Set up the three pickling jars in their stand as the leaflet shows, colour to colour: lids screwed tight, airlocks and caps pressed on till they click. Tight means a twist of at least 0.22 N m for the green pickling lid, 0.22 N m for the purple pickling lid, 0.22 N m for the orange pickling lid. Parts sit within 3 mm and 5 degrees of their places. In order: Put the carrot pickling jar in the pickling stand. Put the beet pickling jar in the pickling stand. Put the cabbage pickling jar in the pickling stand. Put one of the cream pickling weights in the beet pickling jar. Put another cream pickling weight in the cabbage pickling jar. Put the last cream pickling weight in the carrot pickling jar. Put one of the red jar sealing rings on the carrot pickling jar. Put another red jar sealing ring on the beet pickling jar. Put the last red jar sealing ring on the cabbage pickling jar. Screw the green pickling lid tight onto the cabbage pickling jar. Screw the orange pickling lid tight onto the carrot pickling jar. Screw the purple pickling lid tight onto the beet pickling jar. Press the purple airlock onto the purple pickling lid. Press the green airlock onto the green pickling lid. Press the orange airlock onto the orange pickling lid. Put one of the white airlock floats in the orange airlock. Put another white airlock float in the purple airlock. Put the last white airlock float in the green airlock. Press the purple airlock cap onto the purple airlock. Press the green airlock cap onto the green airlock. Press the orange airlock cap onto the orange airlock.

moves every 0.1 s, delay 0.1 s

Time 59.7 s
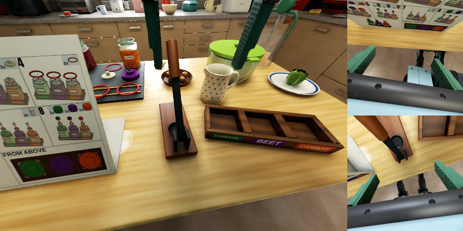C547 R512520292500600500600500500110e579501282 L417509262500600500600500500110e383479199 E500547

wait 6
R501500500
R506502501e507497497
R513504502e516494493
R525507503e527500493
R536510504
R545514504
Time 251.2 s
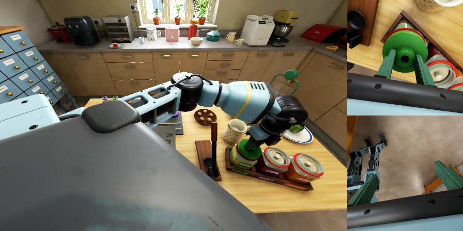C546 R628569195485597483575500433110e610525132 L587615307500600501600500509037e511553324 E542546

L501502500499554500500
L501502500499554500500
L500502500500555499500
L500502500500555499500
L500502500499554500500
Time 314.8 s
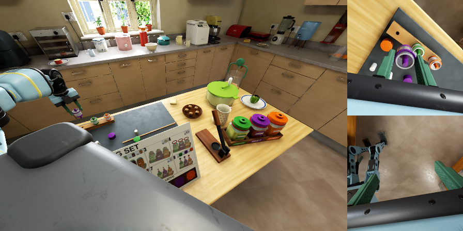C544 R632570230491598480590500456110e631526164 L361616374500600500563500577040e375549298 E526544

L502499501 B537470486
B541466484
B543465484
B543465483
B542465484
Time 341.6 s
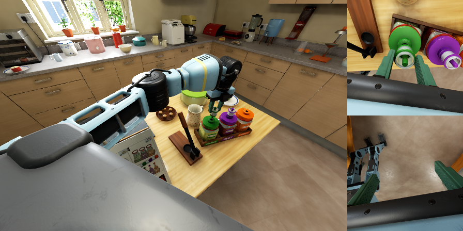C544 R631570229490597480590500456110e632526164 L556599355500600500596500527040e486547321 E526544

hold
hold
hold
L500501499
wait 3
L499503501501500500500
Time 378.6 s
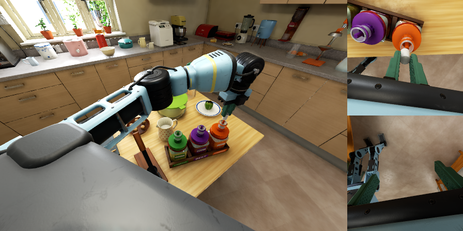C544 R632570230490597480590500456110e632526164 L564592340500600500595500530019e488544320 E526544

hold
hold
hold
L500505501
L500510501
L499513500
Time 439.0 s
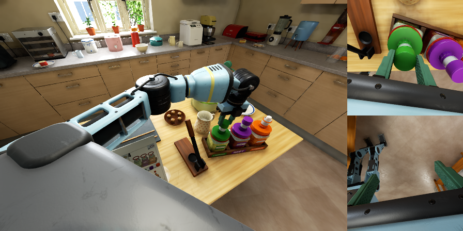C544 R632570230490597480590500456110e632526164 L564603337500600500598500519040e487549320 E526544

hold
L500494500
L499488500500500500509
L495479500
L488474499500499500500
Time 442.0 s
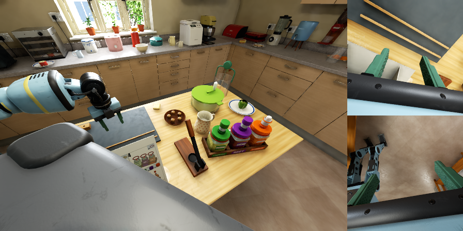C544 R632570229490597480590500456110e632526164 L430607338500600500575500566062e371546290 E526544

L448515500500494500500e486497468
L448516500500494500500
L449516500500494500500
L448516500500494501500
L449516500501494501500
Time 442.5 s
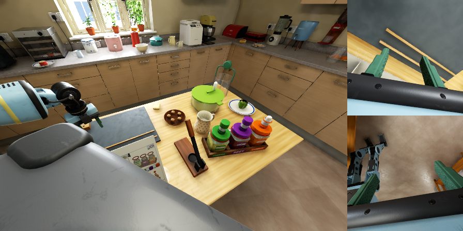C544 R631569229490597480590500456110e632526164 L402616339500600500567500574062e363544274 E526544

L448516500501493500500e496499484
L448516500500493500500e497501488
L449516500500494500500e498501493
L448516499500494501500
L448516500501494501500
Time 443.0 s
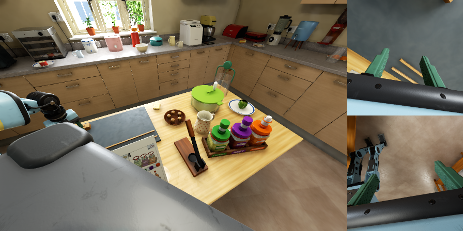C544 R632570230490597480590500456110e632526164 L374625339500600500558500582062e362543267 E526544

L448516500500494500500
L449515500500494500500
L450516500501494501500
L450516500501494501500
L452515500500495500500
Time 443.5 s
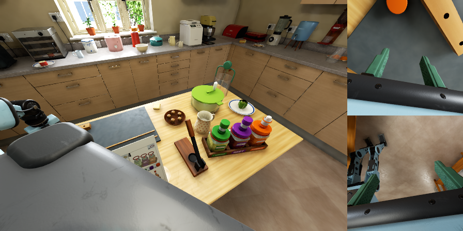C544 R632570230490597480590500456110e632526164 L346635339500600500548500588062e363544270 E526544

L459513501500496500500
L467510501501496501500
L478506501501497501500
L487503500
L494502500
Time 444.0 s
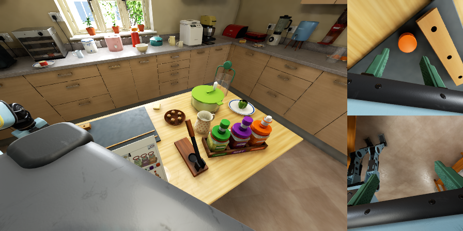C544 R632570230490597480590500456110e632526164 L328640340501600500542500591062e366549282 E526544

hold
hold
L500500500
hold
L499503502
L498507504
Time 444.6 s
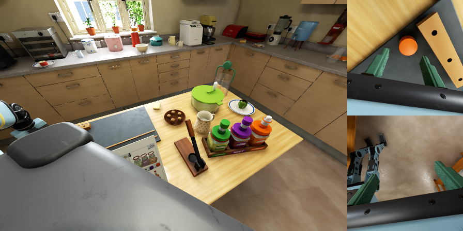C544 R632570230490597480590500456110e632526164 L327641340500600500542500591062e367550283 E526544

L496512506
L495515506500500501500
L496516505
L498515503
L499511502501500501500
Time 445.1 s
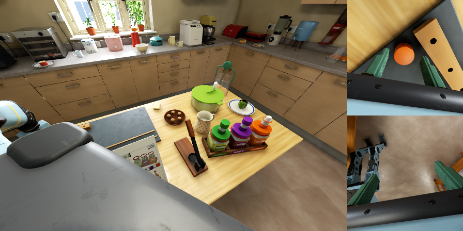C544 R632570230490597480590500456110e632526164 L325648342500600500542500591062e372555293 E526544

L499508501e501508501
L499504500500500500500
hold
hold
L501500500500500500467
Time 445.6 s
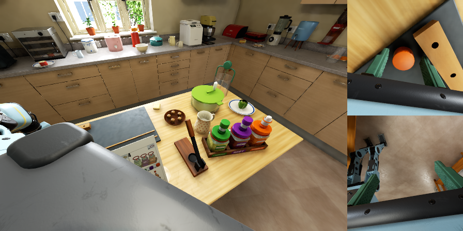C544 R632570229490597480590500456110e632526164 L325652342500600500541500591062e374559295 E526544

hold
hold
hold
hold
hold
L500496500
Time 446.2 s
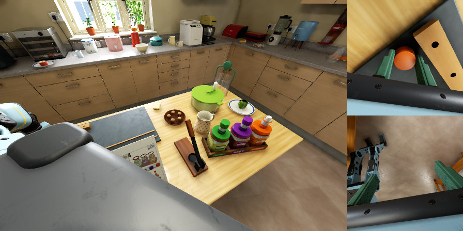C544 R632570229490597480590500456110e632526164 L325652342500600500542500591040e374559295 E526544

L500492499
L500485499
L500479499
L500478499
L501481499
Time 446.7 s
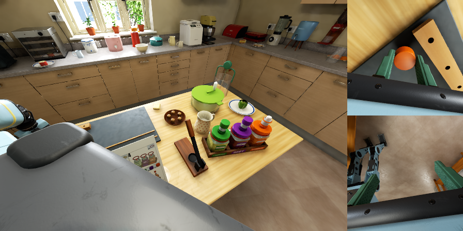C544 R632570229490597480590500456110e632526164 L325644342499600500542500591040e371553290 E526544

L501487499
L500492499
hold
L501499501500500499500
hold
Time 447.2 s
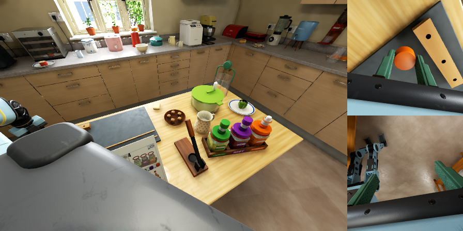C544 R632570229490597480590500456110e632526164 L325638342500600500542500591040e368550286 E526544

L500500500
B501499500
B505496498
B512490493
B521482488
B529475485
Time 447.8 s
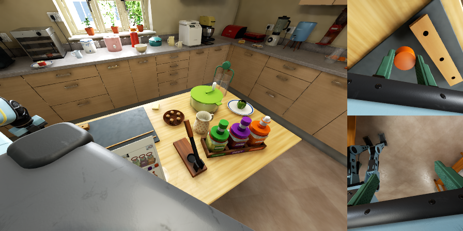C544 R632569229491598480590500456110e633526165 L326639342501600501542499591040e370550287 E526544

B535471482
B539468480
B540467479
B538467480
B535470482
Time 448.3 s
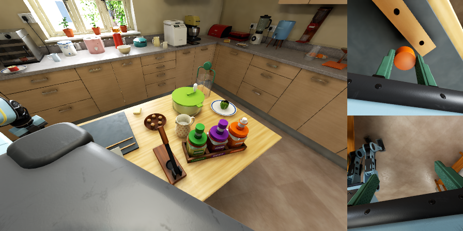C544 R632570229490597480590500456110e632526164 L325638342500600500542500591040e368550286 E526544

B530474484
B524480488
B516487492
hold
hold
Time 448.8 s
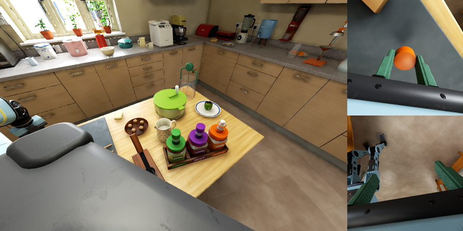C544 R631570230490597480590500456110e631526164 L325638341500600500542500591040e367550286 E526544

hold
hold
hold
hold
hold
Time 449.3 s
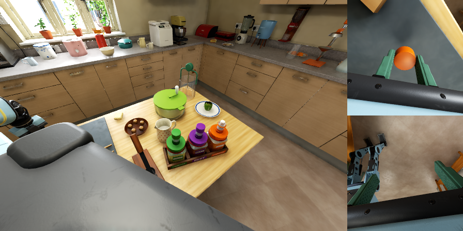C544 R632570229490597480590500456110e632526164 L325638342500600500542500591040e368550286 E526544

hold
hold
hold
L506499500
L514497499500501500500
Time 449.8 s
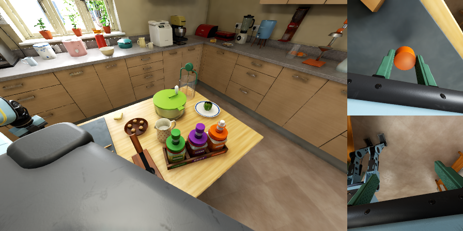C544 R632570229490597480590500456110e632526164 L325638342500600500542500591040e368550286 E526544

L527495499500502500500
L538492499500503499500
L546489500500504499500
L551488500499504500500e493491479
L552488500499505500500e495494484
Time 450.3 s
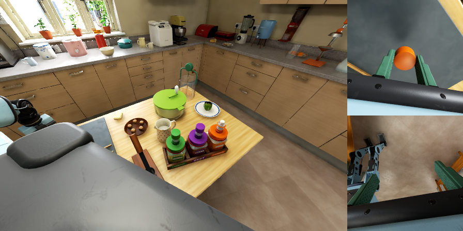C544 R632570230490597480590500456110e632526164 L341635341500600501546499589040e364543276 E526544

L553488500500505499500
L552489499499504499500
L552488500499504499500
L552489500499504500500
L552489500500505500500
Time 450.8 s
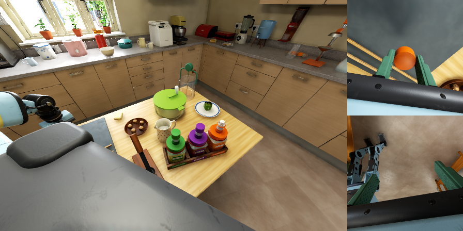C544 R632570230490597480590500456110e632526165 L370628341500600500553500585040e363540270 E526544

L553489500500505499500
L552488500500504499500e502506508
L552488500499504500500
L553488500499505500500
L552489500500505499500
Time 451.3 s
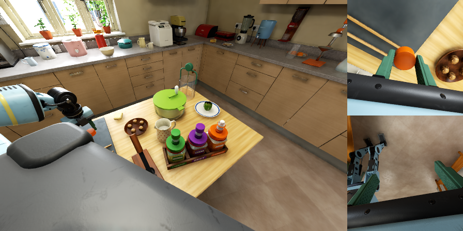C544 R632570230490597480590500456110e632526164 L398621341500600500560500580040e364541274 E526544

L552489500500504499500
L553488500500504500500
L552488500499505500500
L552489500499505500500
L552489500500504500500
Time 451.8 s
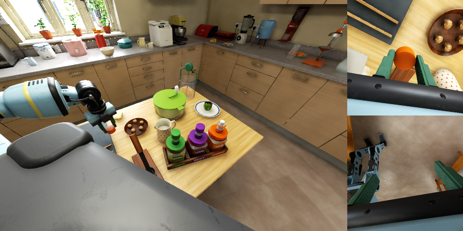C544 R632570230490597480590500456110e632526164 L426615340500600500566500575040e369546288 E526544

L553488500500504500500
L553488500500505499500
L552488500500505499500e533507536
L552488500500504500500e535504535
L552488500500504500500e539504534
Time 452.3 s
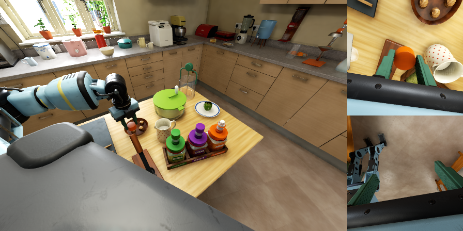C544 R632570230490597480590500456110e632526164 L455608340500600500572500569040e383552307 E526544

L552489500500505500500e542504532
L552488500500505500500
L552488500500504500500
L552488500500504499500
L552488500500505499500
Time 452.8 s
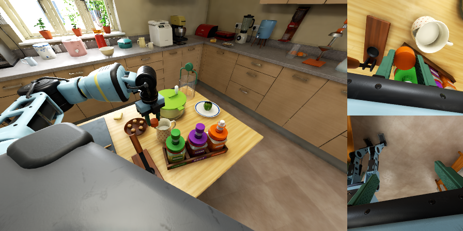C544 R632570229490597480590500456110e632526164 L483601340500600500578500563040e406554324 E526544

L551489500500504500500
L552489500500504500500
L553490500500505500500
L553491500500505499500
L553493500501504499500
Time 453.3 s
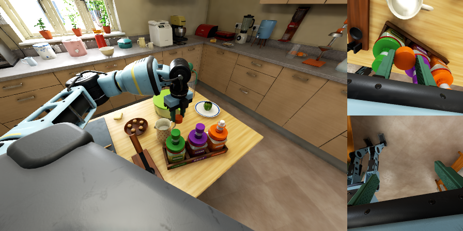C544 R632570229490597480590500456110e632526164 L511595339500600500583501556040e434552332 E526544

L553494500501504499500
L553497500500505500500
L553499500500505500500
L552501500501504499500
L549501500501504499500
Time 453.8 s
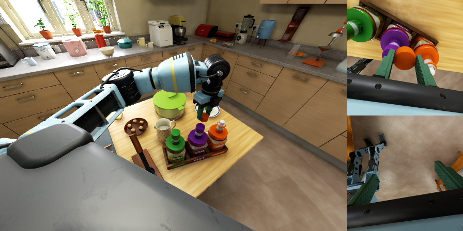C544 R632570229490597480590500456110e632526164 L540593339499600499587501549040e464550330 E526544

L541502500501503499500
L533504501501503499500
L521505501
L511505501
L504503501
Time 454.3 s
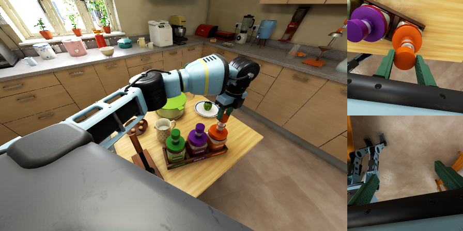C544 R632570229490597480590500456110e632526164 L560594338500600500590500544040e484548322 E526544

hold
hold
L499504501499500500500
L499509502
L499512502
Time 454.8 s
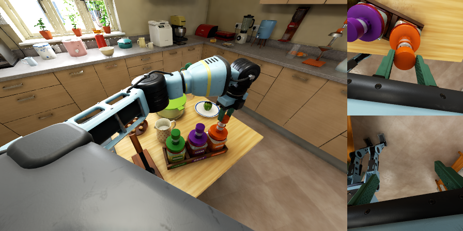C544 R632570229490597480590500456110e632526164 L561596339500600500590500544040e485548322 E526544

L500512501
L500510500
L500507500
L500504500
hold
